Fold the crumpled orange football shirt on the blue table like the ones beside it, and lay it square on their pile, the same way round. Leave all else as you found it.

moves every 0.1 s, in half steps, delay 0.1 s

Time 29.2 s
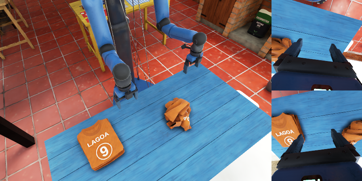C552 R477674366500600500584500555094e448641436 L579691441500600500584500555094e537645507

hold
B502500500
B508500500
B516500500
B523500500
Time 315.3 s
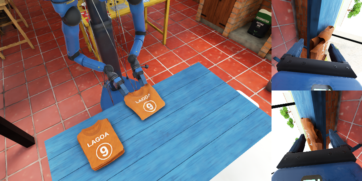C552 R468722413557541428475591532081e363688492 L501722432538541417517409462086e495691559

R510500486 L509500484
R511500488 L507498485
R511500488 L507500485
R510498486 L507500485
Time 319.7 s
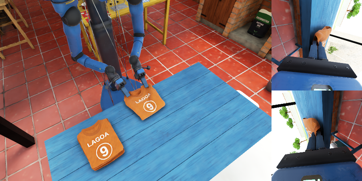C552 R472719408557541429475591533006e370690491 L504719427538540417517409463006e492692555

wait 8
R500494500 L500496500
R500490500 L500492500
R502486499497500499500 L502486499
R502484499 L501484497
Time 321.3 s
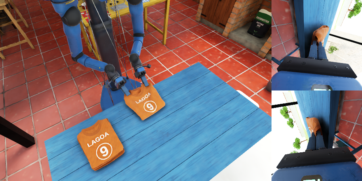C552 R472714407557541428475591532006e371690491 L504714426537542417517409462006e492692554

R505466489501500502500 L505466489
R508464490502500503500 L507464488503500501500
R509464489 L509464489
R508462487501500502500 L510462486503500501500
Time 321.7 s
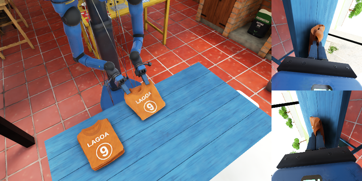C552 R474707405556543429473590533006e374691489 L506707424537543418518410461006e491693551

R507462485 L510462486
R508464487503500501500 L508464487
R506478491 L504478492501498502500
hold
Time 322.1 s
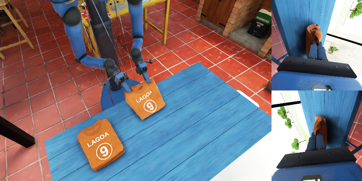C552 R476698402556544430473590535006e380693487 L508698421537544418518410460006e490694545

L500498500500500500500
hold
hold
hold
hold
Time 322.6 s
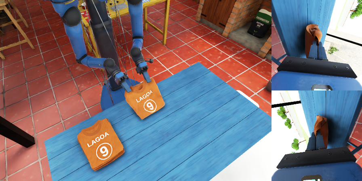C552 R476698402556544430473590535006e380693487 L508698421537545419519411459006e490694545

R504482492 L506482491
R511466485501500502500 L510466483
R514460478502500503500 L514460478503500501500
R517460476 L517460476
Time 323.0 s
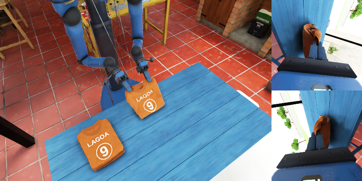C552 R478692399555545430472589535006e385694483 L510692418537545419519411459006e489695539

R518460473501500502500 L518458473503500501500
R518458473 L518458473503500501500
R517458472503502501500 L518458473503500501500
R520458472504500502500 L518458473
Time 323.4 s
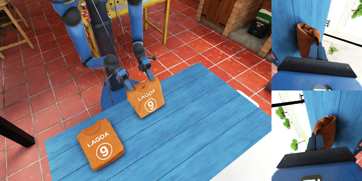C552 R482683393555547431471588537006e395696476 L514683411536547420519412457006e489695528

R520458472 L520458472501500502500
R518460473501500502500 L518460473503500501500
R515462475 L516462474503500501500
R514462478501500502500 L513464477
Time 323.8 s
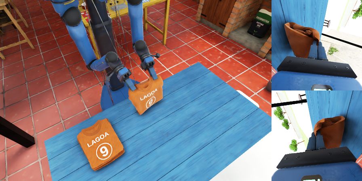C552 R485675387554548431470588538006e403695470 L517675406536548420519413456006e490695518

R514464478 L514464481501498502500
R513464479501500502500 L514464481
R512466482 L514464481503500501500
R512466482503500501500 L512466482
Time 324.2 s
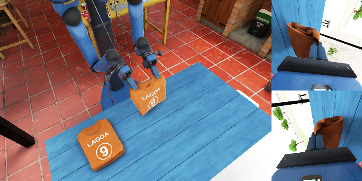C552 R488667383554550432469587539006e412693462 L521667401536550421521413455006e492693508

R512466482 L512466482
R510466483 L510468483501500502500
R510468483501500502500 L510468483
R510468483 L510468483
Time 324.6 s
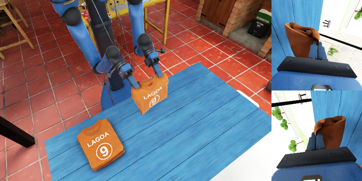C552 R491660379554551433468586540006e419691455 L523660397535551422521414454006e494689498

R511470485 L510470486503500501500
R510470486501502502500 L510470486
R508470487 L510468486
R508472487501500502500 L508470487
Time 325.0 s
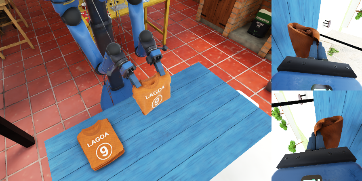C552 R494653375553552433468585541006e427686447 L526653394535552422521415453006e496685488

R508472487 L508472487501500502500
R508472490 L507476488
R504484495 L504484495
hold
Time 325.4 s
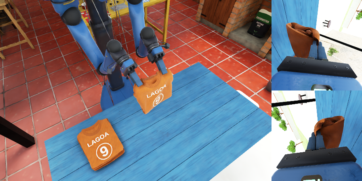C552 R495648373552553433467585541006e431683443 L527648391535553422522415452006e498682484

hold
L500498500
hold
hold
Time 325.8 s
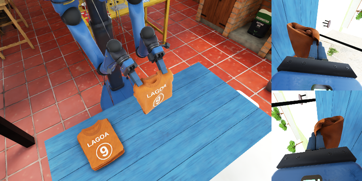C552 R495648373552552433467585541006e431683443 L527648391535553422522415452006e498682483

hold
hold
hold
L498498501502500499500
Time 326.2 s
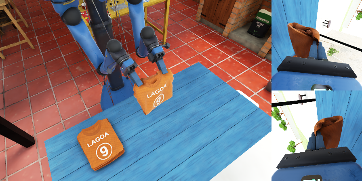C552 R495648373552552433467585541006e431683443 L527648391535553422522415452006e498681483

hold
hold
hold
hold
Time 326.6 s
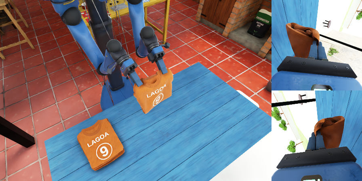C552 R495648373552552433467585541006e431683443 L527648391535553423522415452006e498681483

hold
R500498500
hold
hold
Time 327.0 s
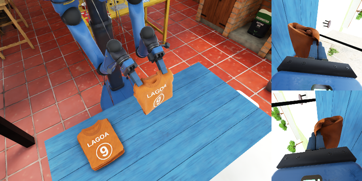C552 R495648373552552433467585541006e431683443 L527648391535553423522415452006e498681483

hold
hold
hold
hold
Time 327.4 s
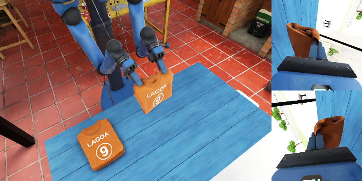C552 R495648372552552433467585541006e431683443 L527648391535553423522415452006e498681483

hold
hold
hold
hold
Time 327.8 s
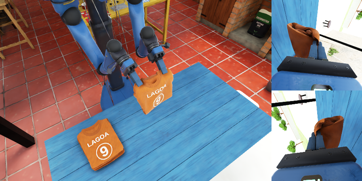C552 R495648372552552433467585541006e431683443 L527648391535553423522415452006e498681483

hold
hold
B500497500
B501490500
B503480500
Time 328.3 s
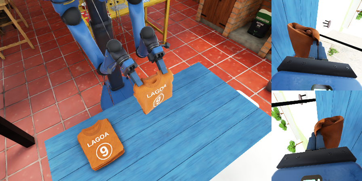C552 R495648372552552433467585541006e431683443 L527648391535553423522415452006e498681482

B505469500
R493502493502500499500 B507460500
B508452500
B509446499
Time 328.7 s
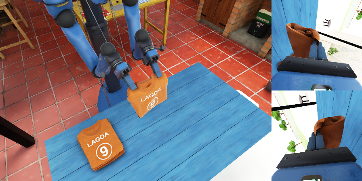C552 R486648365552553433467585541006e421683435 L518648383535553423522415452006e488681474

L500500500 B509441500
R498498501 B510438500
B510435500
B510435499
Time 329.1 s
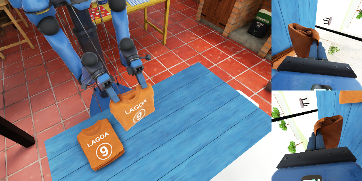C552 R465648347552553433467585541006e401683418 L498648366535553423522415452006e468681458

B510435500
B510438500
B510442500
B509448499
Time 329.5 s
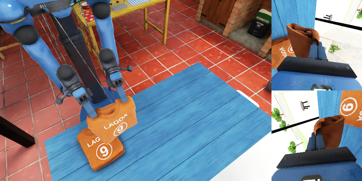C552 R443648328553553433467585541006e379683399 L475648347535553423521415451006e446681439

B507454500
B506461500
B505470500
B503481500
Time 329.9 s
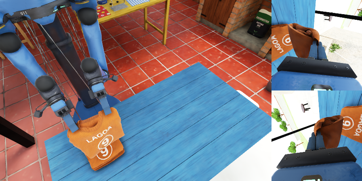C552 R426648314553553433467585541006e363683385 L458648333535553423521415451006e430681425

B501491500
hold
hold
hold
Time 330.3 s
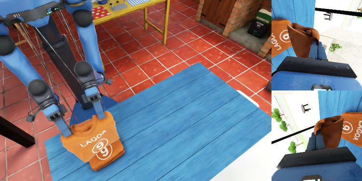C552 R422648311553553433467585541006e358683382 L454648329535553423521415451006e425681421

hold
hold
hold
hold
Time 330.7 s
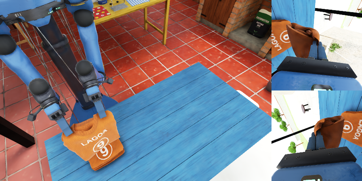C552 R422648311552553433467585541006e359683382 L455648330535553423521415451006e426681422

hold
hold
hold
hold
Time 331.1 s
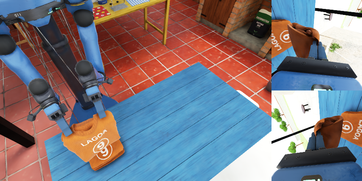C552 R423648311552553433467585541006e358683382 L455648330535553423521415452006e426681421

hold
hold
hold
hold
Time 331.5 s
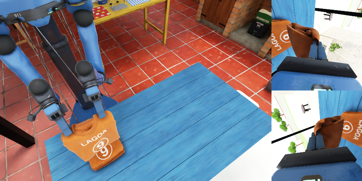C552 R422648311552553433467585541006e358683382 L455648330535553423521415452006e426681421

hold
hold
R501500497 L501500497
R503500493 L503500493
R506500491 L506500491
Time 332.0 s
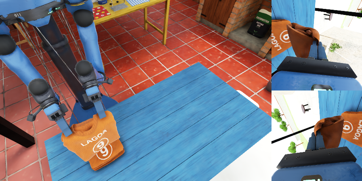C552 R423648311552553433467585541006e359682381 L455648329535553423521415452006e426681421

R508502490500498500500 L508502490
R508504487 L508504487
R509504484 L509504484
R509506482 L510506483
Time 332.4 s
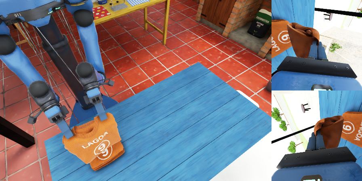C552 R424649308553553434467585541006e359682380 L456649327535553423521415451006e426681420

R510508479 L511510480
R511510478 L511512478
R514512478 L513512477
R513514479 L513512479
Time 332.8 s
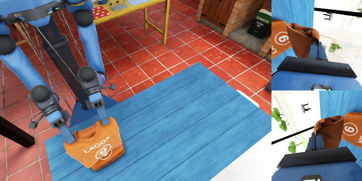C552 R427650304553553433467585541006e359681379 L459651323535553423521415451006e427680419

R511514480 L512514482
R509514484 L510512486
R507512488 L507512488
R504510492 L504512492
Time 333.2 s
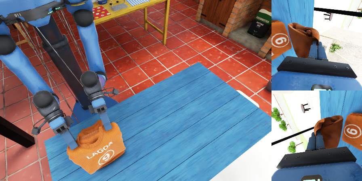C552 R429654299553553434467585541006e359681378 L461654318535553423521415451006e428679419

R503512493 L504512495
R502512496 L504512495
R502510496 L503512493
R502512496 L502510496
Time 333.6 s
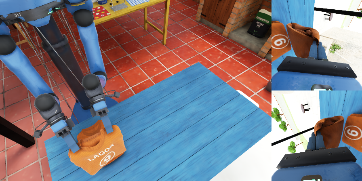C552 R430657298553553434467585541006e359681378 L463657316535553423521415451006e428680419

R502512496 L501510497
R501512497 L501512497
R501512497 L501512497
R501512497 L502512499
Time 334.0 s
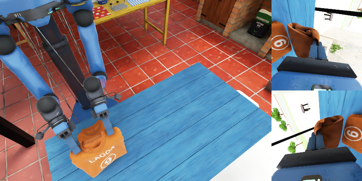C552 R431659297553553434467585541006e358682379 L463660315535553423521415451006e428680420

R500510500 L500510500
L500506500
hold
hold
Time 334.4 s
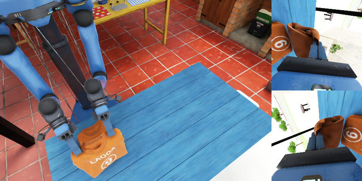C552 R431662296553553434467585541006e357682380 L463662315535553423521415452006e428681421

R500500500
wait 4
R498506501 L498506501500498500500
R498514504 L498514504
R496518505 L496518505
R496516505 L496516505
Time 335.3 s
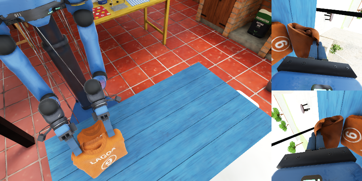C552 R431663297553553434467585541006e356683380 L463664315536553423522415452006e428681422

R496514505 L496514508
R496514508 L494512509
R493512512 L492510510498500501500
R492508513 L492508513
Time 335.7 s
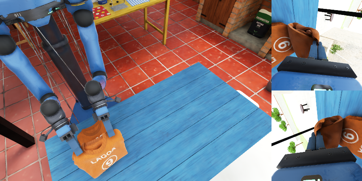C552 R430667298553553434467585541006e354685383 L462667317536553423522415452006e427683425

R490506514 L491508516
R488506518499500498500 L488508518499500498500
R487506521 L487506521
R487506523499500498500 L486506522497500499500
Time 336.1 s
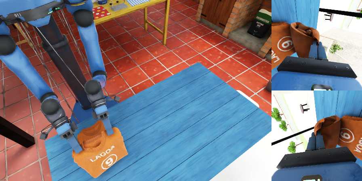C552 R428669301553552433467585541006e352687386 L460669320536552422522415453006e425685429

R485508525 L486506522
R485510525499500498500 L485510525
R485510525 L485510525499500498500
R485512525497500499500 L485512525
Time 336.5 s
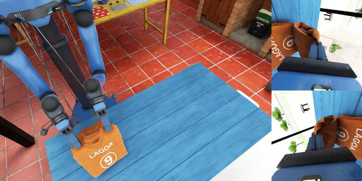C552 R425671306554551433469586540006e348689390 L457671325536551422522414454006e423688434

R484514526 L484514526497500499500
R482516527499500498500 L482516527
R483516528498500497500 L482518527497500499500
R483516528 L483518528496500498500
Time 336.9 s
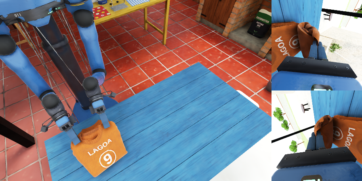C552 R421674312554549432469587539006e342692396 L453674331536549421521413455006e421691442

R484518526499500498500 L483518528
R484520526497500499500 L484518526499500498500
R485520525497500499500 L486518522497500499500
R487520523499500498500 L486520522497500499500
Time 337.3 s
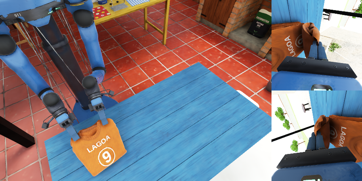C552 R417678318555548431470588537006e336694403 L449678337537547420520412457006e419693450

R489520522498500497500 L487522523
R487522521 L487524523499500498500
R487522521497500499500 L487522521496500498500
R487522521497500499500 L488522518
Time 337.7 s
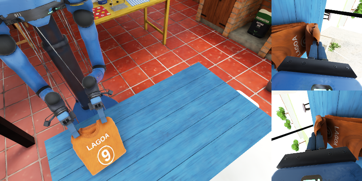C552 R415683323556546431472589536006e329695409 L446683342537546419519411459006e418695459

R490522517498500497500 L490522517497500499500
R490522514 L491522516
R492522513 L492522513497500499500
R493520515497500499500 L492522513
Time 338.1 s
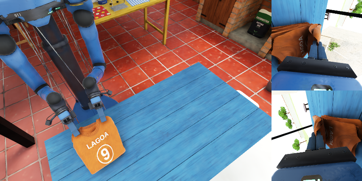C552 R412688327556544430473590534006e323696415 L444688345537544418519410461006e417695466

R493520512 L493520512499500498500
R495520511499500498500 L495518511499500498500
R494520509 L494518509
R494518509499500498500 L496520508497500499500
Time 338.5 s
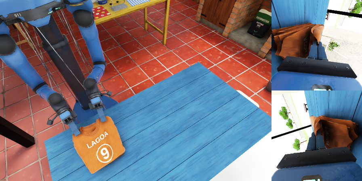C552 R411693329557542429474591533006e319695418 L443693348538542418518409462006e417696471

R496518508497500499490 L496520508
R497518507 L496516505
L498510504
hold
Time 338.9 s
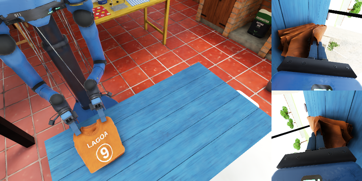C552 R410697331557541429474591532006e316695420 L442697349538541417518409463006e416695475

R500500500
hold
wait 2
R496506505499500498500 L498504504499500498500
R493512507 L496510508
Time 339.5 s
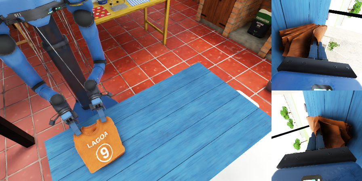C552 R410697331557541429474591532006e316695420 L442697350538541417518409463006e416695475

R494514509 L494514509
R494512509 L496514508
R496512508 L497512507
R495512506 L497512507
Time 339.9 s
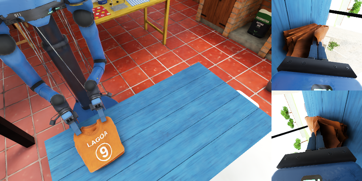C552 R409700333557540429475591532006e313694422 L441700351538540417517409463006e416695478

R496512505 L497512507
R496512505 L496510505
R496512505 L496510505
R498510504 L496512505
